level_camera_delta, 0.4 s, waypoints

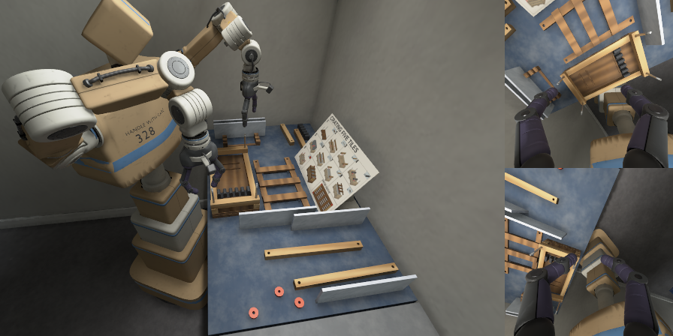R -122 470 436, 0 100 0, -88 0 -48, 36, tips 0 -27 146, 0 26 147. L -1 471 822, 0 100 0, -31 0 -95, 100, tips 0 59 146, 0 -58 147. Base. Camera 821, 1 68 74, 100 -2 0

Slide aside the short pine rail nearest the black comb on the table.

R500500500500500500500t500500500i500499500 L500500500500500500501t500500500i500500500 B523550393
